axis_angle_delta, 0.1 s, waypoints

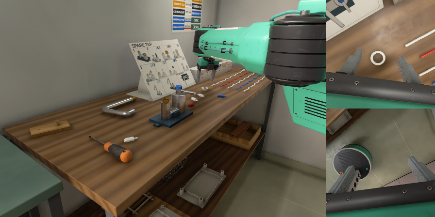R 442 -520 326, 0 0 -100, 0 -100 0, 110. L 775 -132 59, 23 -7 -97, -26 -97 1, 75. Base. Camera -168 676 351, 81 -46 -36, -49 -87 1

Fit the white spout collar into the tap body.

right position: 0.1 -0.1 -0.1; rotation: -0.70 -0.72 -0.02 0.1
left position: -0.5 0.2 -1.0; rotation: 0.57 0.36 0.74 0.5; gripper: 5.8
base: 0.0 0.0 0.0
